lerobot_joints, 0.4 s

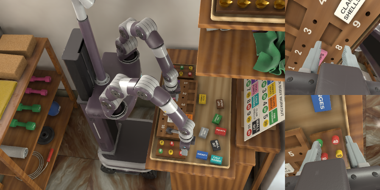R joints 19 29 22 92 0 37 -16, 447 -324 875, -2 0 -100, -6 -100 0, 54. L joints -37 21 25 106 1 28 -33, 339 -28 874, -1 -1 -100, -94 -35 1, 47. Torso joints 665. Base. Camera 514 -1093 2443, -18 56 -81, 98 17 -10
{"right_j1.pos": 19.2, "right_j2.pos": 29.5, "right_j3.pos": 22.0, "right_j4.pos": 92.3, "right_j5.pos": -0.1, "right_j6.pos": 37.0, "right_j7.pos": -15.8, "right_grip.pos": 57, "left_j1.pos": -37.5, "left_j2.pos": 21.2, "left_j3.pos": 24.6, "left_j4.pos": 106.4, "left_j5.pos": 1.4, "left_j6.pos": 27.8, "left_j7.pos": -33.2, "left_grip.pos": 50, "t1.pos": 664.6, "forward.pos": 0.0, "left.pos": 0.0, "turn_left.pos": 0.0}

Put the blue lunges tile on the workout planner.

{"right_j1.pos": 16.0, "right_j2.pos": 46.4, "right_j3.pos": 16.6, "right_j4.pos": 73.7, "right_j5.pos": 0.4, "right_j6.pos": 43.8, "right_j7.pos": -10.8, "right_grip.pos": 57, "left_j1.pos": -23.2, "left_j2.pos": 12.9, "left_j3.pos": 28.7, "left_j4.pos": 117.7, "left_j5.pos": 0.1, "left_j6.pos": 21.4, "left_j7.pos": -21.7, "left_grip.pos": 50, "t1.pos": 664.6, "forward.pos": -0.2, "left.pos": 0.0, "turn_left.pos": 0.0}
